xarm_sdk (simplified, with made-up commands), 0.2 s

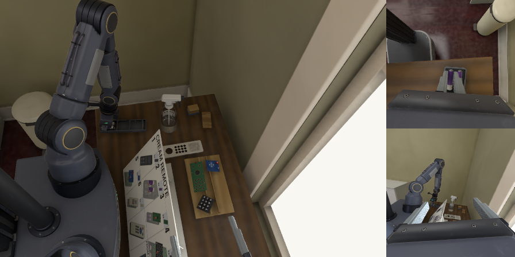R 378 -192 486, -5 99 -10, 97 7 22, 110. L 139 421 32, -26 4 -96, 14 99 0, 13. Base. Camera 284 -318 1069, 18 53 -83, 97 -22 7
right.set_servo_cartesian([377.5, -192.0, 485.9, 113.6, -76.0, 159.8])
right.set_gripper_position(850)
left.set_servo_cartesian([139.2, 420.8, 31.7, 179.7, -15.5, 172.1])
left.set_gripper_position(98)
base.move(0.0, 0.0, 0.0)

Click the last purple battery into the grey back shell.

right.set_servo_cartesian([377.7, -191.5, 486.1, 113.6, -75.9, 159.8])
left.set_servo_cartesian([139.6, 421.3, 28.5, 180.1, -15.2, 172.0])
left.set_gripper_position(217)
base.move(-0.1, 0.1, 0.0)
